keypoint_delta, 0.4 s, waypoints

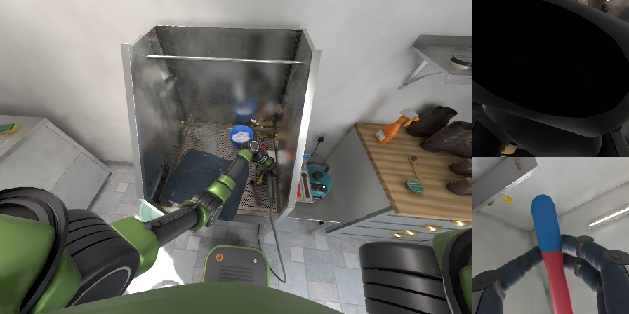R 679 712 -4, 16 -78 60, -93 -32 -16, 13, tips 0 -14 144, 12 17 146, -12 15 146. L 178 790 406, 20 96 -22, 95 -24 -19, 0, tips 0 -2 137, 12 -1 138, -12 -13 143. Base. Head 5 55. Camera 1655, 0 82 57, 100 0 0

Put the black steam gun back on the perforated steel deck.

R500500500488495498512504502t500517493i500482493m500486494 L505517501562484487436515512t500549507i500455509m500464503 B500500500 E500500
